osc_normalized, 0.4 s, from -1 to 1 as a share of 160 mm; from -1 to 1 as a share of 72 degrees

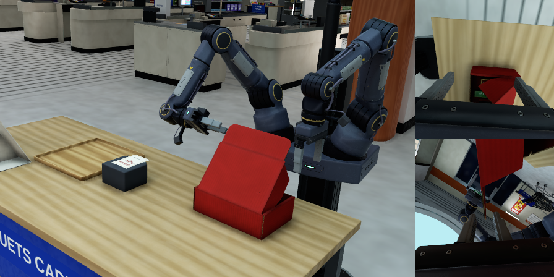R 467 -162 247, 11 99 0, -78 9 -62, 30. L 512 164 222, 0 0 -100, 99 -11 0, 110. Base. Camera 1715 579 702, -80 -50 -32, -55 84 5

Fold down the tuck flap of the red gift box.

[0.037, 0.227, 0.005, 0.002, 0.035, 0.003, 0.99, 0.002, 0.002, -0.001, 0.000, 0.000, 0.000, -1.00, 0.000, 0.000, 0.000]
